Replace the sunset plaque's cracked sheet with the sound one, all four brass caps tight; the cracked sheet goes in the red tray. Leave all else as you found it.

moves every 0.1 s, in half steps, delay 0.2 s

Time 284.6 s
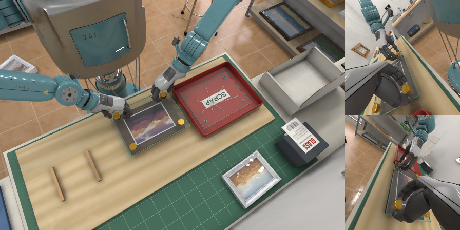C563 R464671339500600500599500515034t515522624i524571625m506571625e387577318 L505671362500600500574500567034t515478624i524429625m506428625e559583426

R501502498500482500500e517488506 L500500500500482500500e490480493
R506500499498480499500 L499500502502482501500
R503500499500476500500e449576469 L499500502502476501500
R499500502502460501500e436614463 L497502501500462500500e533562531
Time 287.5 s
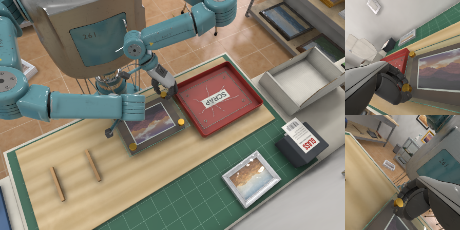C563 R464671338500600500436500577021t515529625i524566626m507565626e416605318 L505671363500600500406500533020t515472625i524436626m506437626e544600395

Rt500503499i500497499m500498499 Lt501489497m500504498
Rt501508497i499493499m500494498 Lt501488497i499508498m500506498
Rt501514495i499491498m499491497
hold
R500500500500514500500t501510497i499495499m500495498 L500500500499514502500
R498498499498540499500 L500500500499538502500
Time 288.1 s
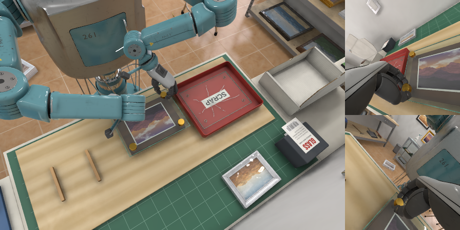C563 R464671338500600500436500577017t515532624i524565625m506564625e416605318 L505671363500600500406500533017t515470624i524437626m507438625e544600395

R498498499498568499500e447498482 L501498498500568500500
R498500499500592500500 L501498498500592500500e550468563
R500498500501604498500 L500498500500604500500t501487496
R500498500501608498500t501512497i499493499m500494498e404490486 L500498500500606500500t502485495i499508497m499506497e558476595
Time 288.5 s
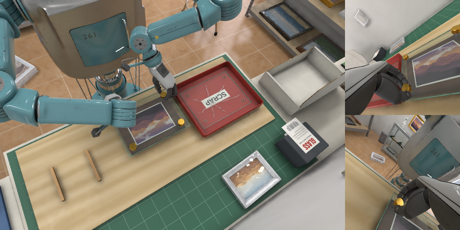C563 R464671338500600499476501597018t515532624i524565625m506565625e406605315 L505671363500600500429500571017t515470625i524437626m507438625e551596404

R499498502501608498500t501510497i499494498m500495498 L500498500500604500500t502484495i499509497m499507497
R499498502500606500500e415474500 L498498499501600503500t502483495
R502498501501598498500t501511496 L498500499501594503500i498510497e523490567
R503498499501590498500t501514496m499494498 L498498499499586502500
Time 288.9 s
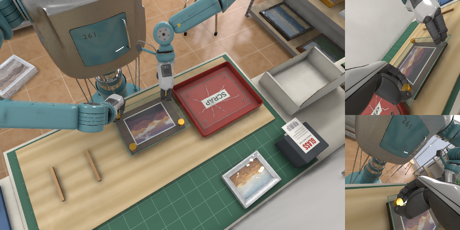C563 R463671338499600499550501586018t515532624i524565625m507564625e387602313 L505671363500600501496499600017t516469624i525437626m506438625e560592422

R503498499501582498500t501515495i499493498e475440510 L497498501499578502500
R503496499501562498500t502516495m499494498 L496498500499560502500
R503496499499542497500m500494498e513438513 L496498500499540502500e486466489
R504498500498530499500 L497498501500530500500e471450474
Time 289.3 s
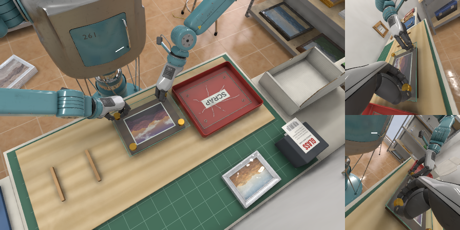C563 R463671338499600500589501546017t515532624i524564625m506563625e380591314 L505671362500600500548500587017t516469624i524437626m506438625e560584427

R504498500500528500500e516462508 L499498502500528500500e464446467
R503498499500528500500 L499498502500528500500e476470478
R503498499500526500500e492510497 L497500501500528500500e504514498
R504498500500530500500t501511497i499496499m500497499 L496500500500530500500
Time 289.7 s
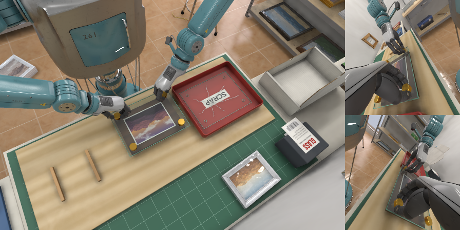C563 R463671339500600500597500526017t515532624i524564625m506563625e382583316 L505671362500600500565500576017t516470624i524438626m506439625e555576422

R503500499500544500500t501513496i499495499m500496498e467566488 L496498500500546500500t500483495e545602529
R503498499500560500500t502515495 L497498501500562500500e537616519
R502498497500572500500t503517495i499494499m500494498 L501498503501574503500
R502498497498584499500i499494498 L502500501501588503500
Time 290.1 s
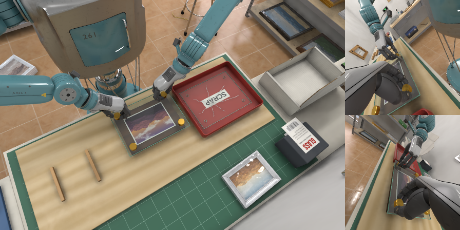C563 R463671339499600500600501496018t514531624i524564625m506563625e377594314 L505671362501600500586499552017t515471625i524439625m506440625e562592426

R502500497498596499500 L502500501500600500500
R502500497498604499500e584534492 L500500500500608500500
R501500498498606499500e605524499 L500500500499610502500e458516418
R501500498497608501500e616518508 L502500501499610502500
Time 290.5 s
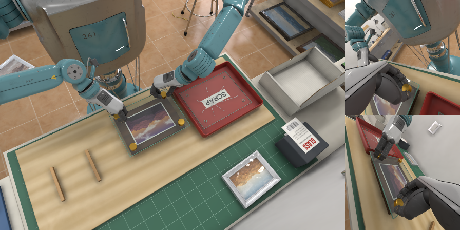C563 R463671339500600501577500436017t515531624i524564625m506563625e387603312 L505671362500600500599500485017t515470625i524438626m506439625e559603415

R501500498499610502500e617510518 L502500501500610500500
R500500500499612502500e616482527 L500500500501610498500
R500500500499598502500e599460531 L501502498501596498500e448490445
R500500500498560503500 L501500498500556500500
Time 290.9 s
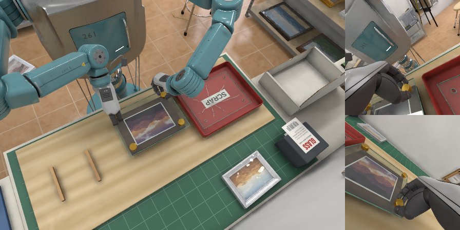C563 R463671339501600501510501400017t515532624i524564625m506563625e410603316 L504671362499600500559501419017t515470624i524438626m506438625e548604399

L502500501500520500500
hold
hold
R499500497500498500500t502511497i499496499m500496498 L500500500498496499500t501489497i499506498m500504498
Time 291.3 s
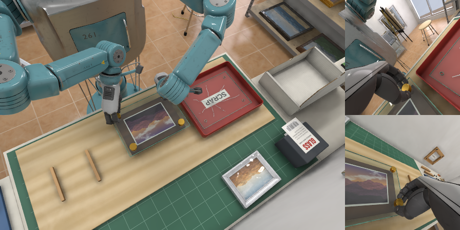C563 R463671339500600500484500401017t515532624i524564625m506563625e417600319 L505671362499600501536501407016t515469624i524438626m506438625e544603395

R499500497500490500500t500503500i500499500m500499500e496490500 L500500500498490499500t500497500i500501500m500501500
R499500497499468502500t500499500i500501500m500501500e481480492 L502500501500468500500t500501500i500499500m500499500
R499500497499444502500t500499500i500502500m500502500 L502500501500442500500t500501500i500499500m500499500
R499500497500418500500t500499499i500503500m500503500 L500500500500418500500t501502500i500498500m500498500e542496549
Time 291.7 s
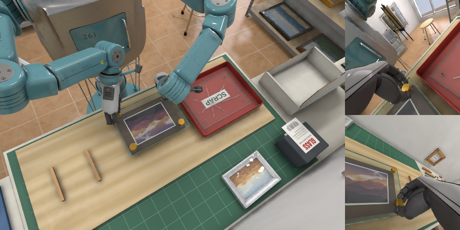C563 R463671339500600500494500400019t515530625i524565625m506564625e416598318 L505671362500600500546500411019t514471625i524437626m506437625e545603397

R499500497502402501500t500499499i500503500m500503500 L500500500500402500500t501502500i500497500m500498500
R497498498499394502500t500494499i500506500m500506500e400468485 L500500500500394500500t501506500i500493500m500493500e554492575
R498498499499394502500t500493500 L500500500502392501500i499493500m500493500
R500498500500396500500i500503500e401474498 L500498500502392501500m501495500e544482583
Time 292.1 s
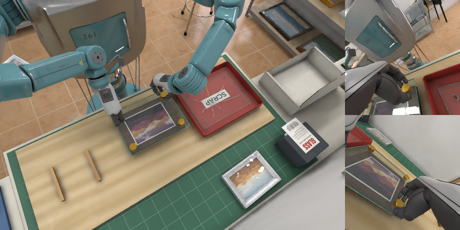C563 R463671338500600500556500417027t515526624i524568625m506568625e400593315 L505671362501600500591499459026t515474625i524433626m506433625e555603409

R500500500502398501500t500498500 L499500502500396500500
R498500499502406501500e436480506 L497498501500404500500e522460562
R500500500501416498500t500501500 L498498499499412502500
R501498498501436498500 L499498497499432502500
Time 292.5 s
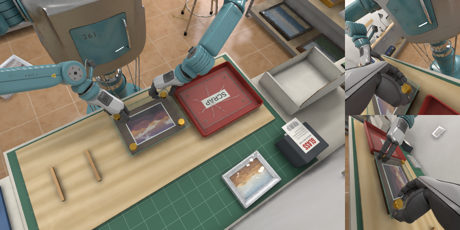C563 R463671338499600499597501474035t515521624i524571625m507571625e383588315 L505671363501600501595499531034t515478625i523428626m506429626e562597424

R501498498501460498500 L498498499499458502500e494458506
R503498499500474500500 L500500500500474500500
R500500500500480500500 L500500500500480500500
R500502500500480500500 L500502500500480500500
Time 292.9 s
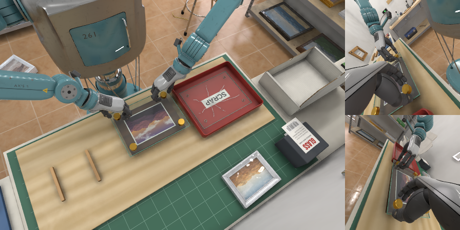C563 R464671338500600500600500509035t515522624i524571625m507571625e384580317 L505671362500600500578500563034t515478625i523428626m507429626e561588427

R500500500500482500500e531462518 L501500498500480500500e493480496
R497500501501480503500e526470515 L500500500500480500500
R500500500500482500500e513490506 L500500500500480500500e501496503
R506500502498482499500e479532484 L497498501502480501500
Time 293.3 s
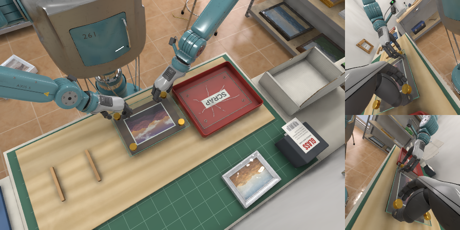C563 R463671338499600500597501523035t515522624i524571625m507571625e390573320 L505671362500600500568500574034t515478625i523428626m507429626e560584426

R502502501500476500500e447580468 L499500502502478501500e514526516
R497500498502462501500e460560477 L500502500501464498500e521552523
R497500498500448500500e454614475 L501500498501450498500e523570524
R502498501500438500500e468628477 L503498499498442499500
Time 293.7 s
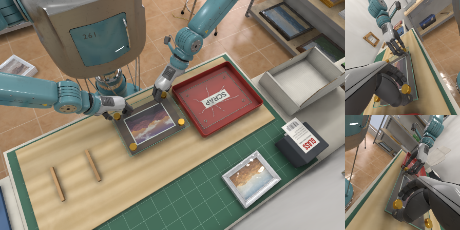C563 R463671338500600500591500540035t515522624i524571625m507571625e384583316 L504671363500600501553499585034t515478625i523428626m507429626e562589429

R494504494499426502500 L501502498500430500500
R499500497500408500500 L499498497500414500500
R500502500500398500500 L502500501498402499500e480530435
R500502500500394500500 L502500501498396499500
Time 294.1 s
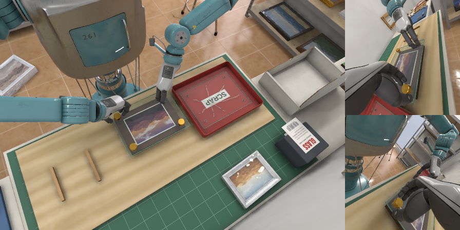C563 R463671338500600499558501582035t515522624i524571625m507571625e384603312 L504671362500600501505499600034t515478625i523428626m507429626e563600427

R500500500500392500500e596512507 L498500499500394500500e449516398
R500500500500390500500 L497502501500392500500e440514394
R500500500499390502500 L499502502501392498500e429500399
R500502500497392501500e591488525 L499502502502394497500e426472409
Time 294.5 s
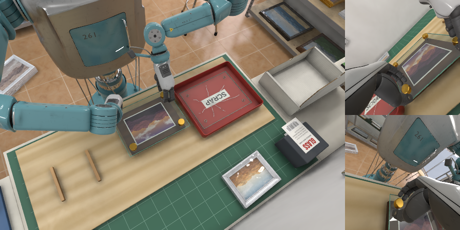C563 R464671338501600500484500599035t515522624i524571625m507571625e403607314 L504671362499600500435499576034t515478625i523428626m507429626e555604408

R500502500497426501500 L500500500502426497500e444464440
R500502500497468501500 L500500500501466498500
hold
hold
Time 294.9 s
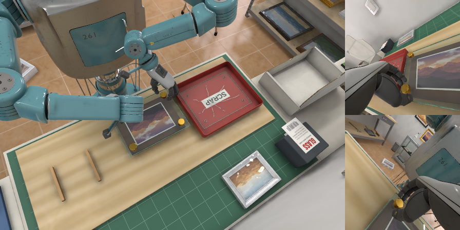C563 R464671338500600500436500577035t515522624i524571625m507571625e415606318 L504671362500600500406500533034t515478625i523428626m507429626e544600395

Rt500501500i500499500m500498500 Lt500496500i500504500m500502500
Rt500505500i500496500m500495500 Lt500492500i500507500m500505500
Lm500505500
Rt500504500i500496500m500495500 Lt500494500i500507500m500506500
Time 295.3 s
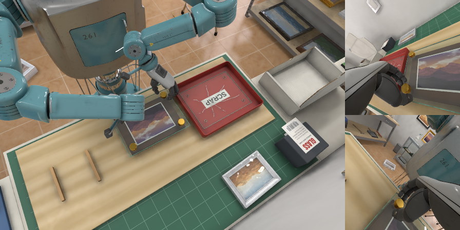C563 R464671338500600499436501577032t515523624i524570625m506569625e415606318 L504671362500600500406499533029t515474625i523431626m507430626e544600395

Rt500504500i500496500m500495500 Lt500495500i500507500m500506500
Rt500504500i500496500m500495500 Lt500500499i500507500m500506500
Rt500504500i500496500m500500499 Lt500496499i500504499m500501499
Rt500504500i500496500m500501499 Lt501489497i499506498m500503498
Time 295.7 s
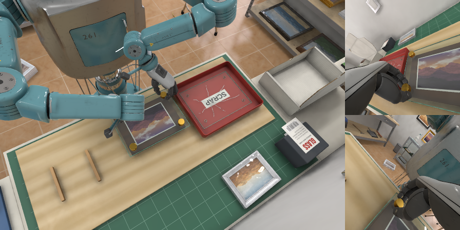C563 R464671338500600499436501577021t515529624i524565625m507565626e415606318 L504671362500600500406500533019t515471625i524437627m507436626e544600395

Rt500503499i499499500m500496499 Lt502482495i499508497m499506497
Rt500508498i499497499m500492499 Lt502480494i498510497m499507497
R500500500500502500500t501509497m500492498 L500500500500502500500i498511496m500508497
R499500497500522500500t501510497i499495498 L500500500500522500500
R499498497500548500500m499493497 L502498501500548500500
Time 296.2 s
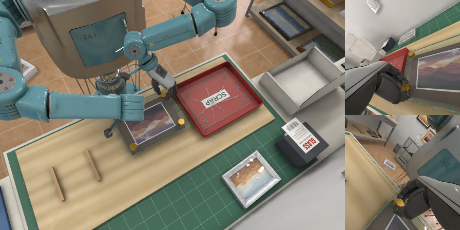C563 R464671338500600499436501577019t515530624i524564625m507564626e415606318 L504671363500600500406499533017t515469624i524437626m506437625e544600395

R498498499500576500500t501510497e443498482 L500498500500576500500e537470546
R500498500501598498500t501512497i499494499m499491497 L501498498500596500500
R500498500501608498500t501513496i499494498m500491496e407492482 L501498498500606500500e559470586
R500498500501610498500t501514496i499493498 L501498498499606502500
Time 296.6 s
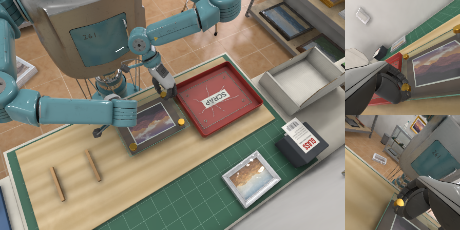C563 R463671338500600499471501596018t515531624i524564625m506564626e404606314 L504671363500600501426499568016t515469625i524438626m507437625e551596404

R500498500500608500500t501513496i499494498e408480495 L501498498499604502500e546476594
R500498500501604498500t501514496 L501498498500600500500e537488586
R500498500501596498500i499494498 L500498500500590500500e526500567
R501498498501588498500e457454508 L500498500501582503500e514490540
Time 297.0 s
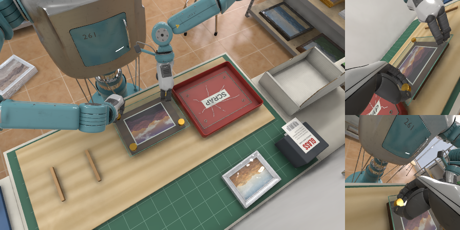C563 R463671338499600499547502588018t516531624i524563625m507563625e385602313 L505671363500600501493499600016t515469625i524438626m507438625e561592423

R501496498501576498500 L498498499501574503500
R501496498501560498500e498440511 L498498499499558502500
R502498501501546498500 L497498501498546499500
R502498501500538500500m499492497e506468506 L500498500500538500500t503485495i498509497m499505498e478456479
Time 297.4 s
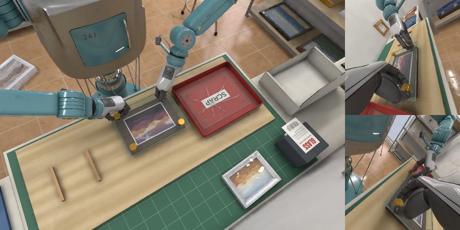C563 R463671338500600499589501546018t516531624i524563625m507563625e380591314 L505671363500600501548499588016t515469625i524438626m507438625e561586427

R501498503500536500500t500510497i499496499m499494498 L500498500500536500500t502487496m499504498
R501498503502540501500t500512496i499495499m499493498 L498498499500540500500t502486496e516536508
R502498501500552500500t500510497i499497499m500494498e493510496 L498498499500554500500e533590519
R501500498500562500500e485552493 L500498500499566502500t501485496e531610515
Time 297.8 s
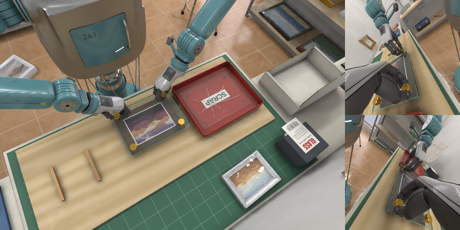C563 R463671338500600499598501520018t515530624i524563625m506563625e380588315 L505671362501600501570499571017t516469625i524437626m506438625e559583425

R501500498501572498500t502511497i500496499m500492497 L501500503499576502500t501482494i499510497m500505498
R499498497499586497500t502514496e523554491 L501498503500590500500t501481494i499511497m500506498
R498500499498598499500t502515495i499494498m500491496 L501500503500602500500
R500498500498604499500 L502500501501606503500i498512496m500507497
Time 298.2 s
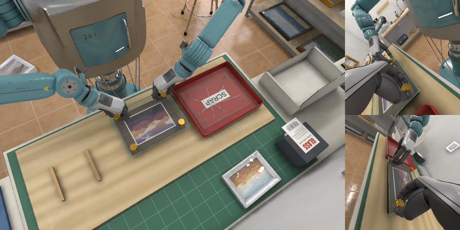C563 R463671338499600500596501474018t515531624i524563625m506564626e380598313 L505671362501600500595499530016t515469624i524437626m506437625e562601423

R500500500500606500500e602528501 L502500501500608500500e456516417
R500500500500608500500 L502500501500610500500
R498500499498608499500e611514517 L502498501500610500500e442500420
R497500501499610502500e611480527 L502500501500610500500e441492426
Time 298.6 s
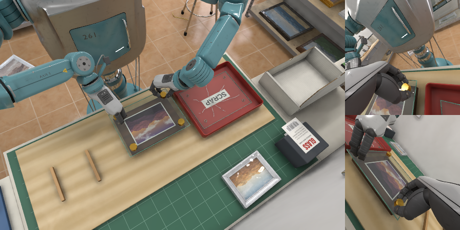C563 R463671339500600501553501415017t515531624i524563624m507563625e399605313 L505671362500600500590500455016t514468624i525437626m506437625e554606407

R498498499499594502500e592456531 L500498500498594499500e449484443
R497498501497554501500 L502498501499554497500
hold
L502500501
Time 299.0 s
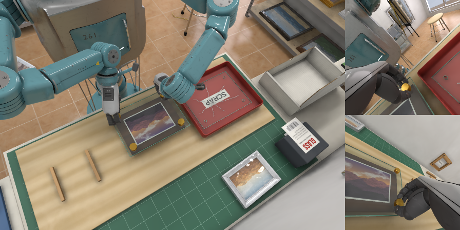C563 R464671339500600500486500401017t516531624i524563624m507563625e417600318 L505671362499600500539500408016t514468624i525437626m506437625e544604395

Lt504482494
R500500500500500500500 L502500501500498500500
Rt499515496i499495499
hold
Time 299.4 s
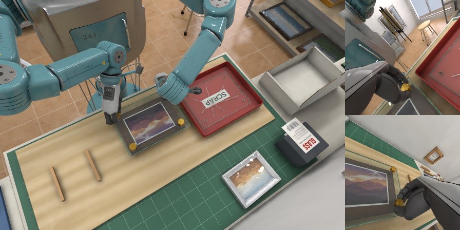C563 R463671339500600500483500402017t516531624i524563624m507563625e417601319 L505672362500600500536500407016t514468624i524438626m506437625e544604395

hold
R500500500500500500500
hold
hold
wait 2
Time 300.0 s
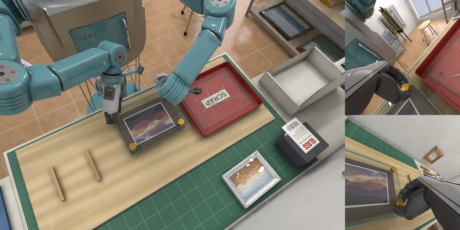C563 R464671339500600499482499402017t516531624i524563625m507563625e418601319 L505672362500600500536500407016t514468624i525438626m506437625e544604395

R499498497500496500500t500508497i500497499m500495498e499490502 L501498503500496500500t503490497i498507498m500504498
R498498496500488500500t500501500i500499500m500499500e492480497 L501498503500488500500t500499500i500501500m500501500
R498498496500466500500t500499500i500501500m500501500 L501500503500466500500t500501500i500499500m500499500
R499498497500442500500t500499500i500502500m500502500 L502500501500442500500t500501500i500498500m500498500
R499498497500418500500t499499500i500503500m500503500e437468483 L500498500500416500500t501501500i500497500m500498500e542498549
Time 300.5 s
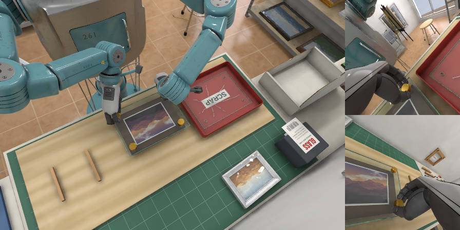C563 R463671339500600500493500400020t517528625i524563625m507563625e416598318 L505671362500600500546500411019t513471625i525437626m506436625e546604397

R498498499500400500500t499499499i500504500m500503500 L499498502500400500500t501502500i500497500m500498500
R498498499500394500500t499495499i500506500m500507500e398468484 L499500502500392500500t501508500i500492500m500492500e554492578
R498500499500394500500t498495500 L499500502500392500500t501507500
R500498500500394500500t499496500i500504500e400474497 L500498500499394502500i499495500m500496500e544482583
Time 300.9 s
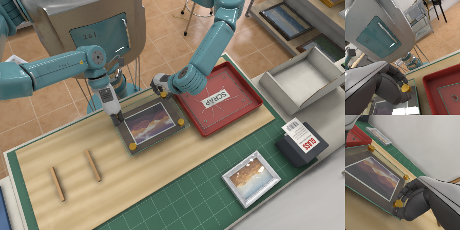C563 R463671338500600500555500417027t516525624i524567625m507567625e400592315 L505671363501600500591499459026t514474625i524433626m506432625e555604409

R500498500502398501500t499499501i500502501e411482502 L500500500499396502500t501501500
R500498500502406501500e431490503 L500498500499404502500
R500500500501414498500 L498498499500412500500i500501500
R502500501501434498500 L498500499500432500500e500452522
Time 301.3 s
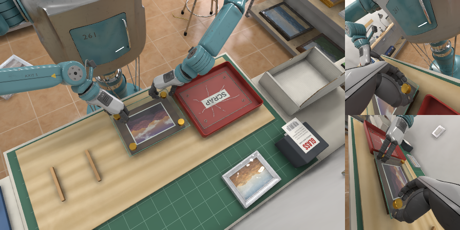C563 R463671338498600500596501474035t515522625i524571626m507572625e383588315 L505671363501600500595499531035t515478625i524428626m506428625e562598425

R503496499501460498500 L498498499499456502500
R500498500501474498500 L500498500499474502500e494464498
R500500500500480500500 L500500500500480500500
R500500500500480500500 L500500500500480500500
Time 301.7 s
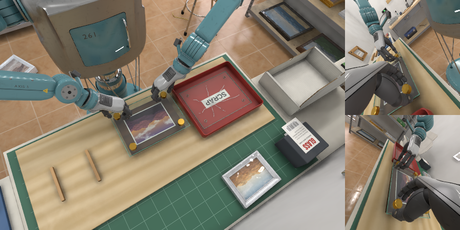C563 R463671338500600500600500509035t515522625i524571626m507572625e384581317 L505671363500600500578500563035t515478625i524429626m506428625e562590427

R500502500500480500500e534460517 L500502500500480500500e496486500
R498500499499480502500e528468516 L500500500500480500500
R501500498500482500500e513490506 L500498500500480500500e502502504
R504498500498482499500e481534485 L499498502502480501500
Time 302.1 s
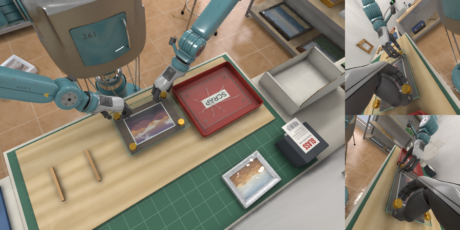C563 R463671338499600500597501523035t515522625i524571626m507572625e390573320 L505671363500600500568500574035t515478625i524429626m506428625e561586427

R502500501500476500500e445586467 L499502502502476501500e508528513
R498502499500460500500e459564476 L498502499501462498500e519552519
R497502498500446500500e457614475 L499500497501450498500e521570523
R502498501500438500500 L503498499500442500500
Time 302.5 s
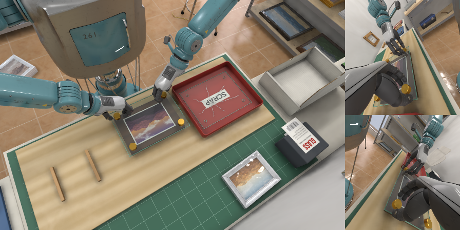C563 R463671338500600500591500541035t515522625i524571626m507572625e384584316 L504671363500600501552499585035t515478625i524429626m506428625e563591429

R493502493499426502500 L503500499498426499500
R498500499500406500500 L501500498498410499500
R502500501500396500500 L501500498497400501500
R502500501500392500500e589524503 L500500500500398500500e465526411
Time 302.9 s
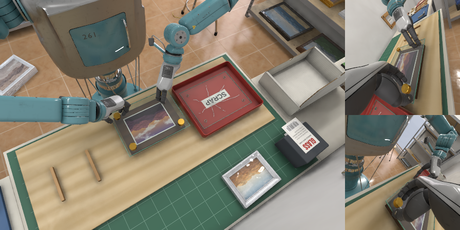C563 R463671338500600499557501583035t515522625i524571626m507572625e385602313 L504671363500600501503499600034t515478625i524429626m506428625e563603427

R500500500500392500500 L499500502500394500500e449514395
R500500500499390502500 L499502502501392498500e440514394
R500502500499390502500 L499504502501392498500e431504401
R501502498499396502500e586488525 L500502500501396498500e429472411
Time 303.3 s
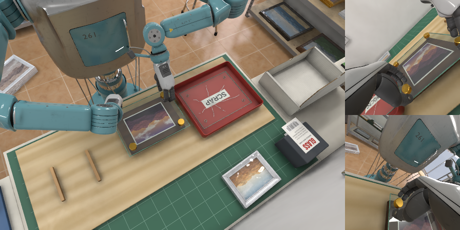C563 R463671338500600500482500598035t515522625i524571626m507572625e404606314 L504671363499600500433499575034t515478625i524429626m506428625e555607408

R500502500499430502500 L500500500502430497500e447468442
hold
L499500502501494498500
R500500500498500499500 L499500502500500500500
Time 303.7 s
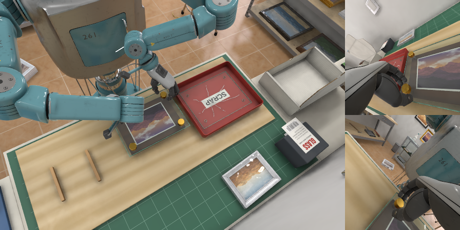C563 R464671338500600500436500577035t515522625i524571626m507572625e416605318 L504671363500600500406500533034t515478625i524429626m506428625e545603396

L500500500
hold
Rt500507500i500494500m500495500 Lt500494500i500507500m500505500
hold
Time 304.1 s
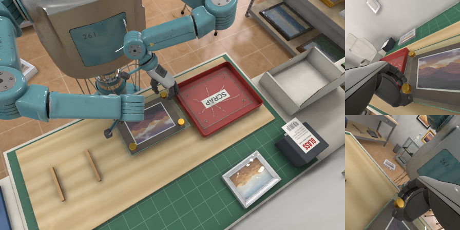C563 R464671338500600500436500577035t515522625i524571626m507572625e415605318 L504671363500600500406500533034t515478625i524429626m506428625e545603396

Rt500507500i500494500m500495500 Lt500494500i500507500m500505500
Rt500506500i500494500m500495500 Lt500494500i500507500m500505500
Rt500505500i500493500m500499500 Lt500495500i500503500m500505500
Rt500506499i500499499 Lt500500499i500502499m500505500
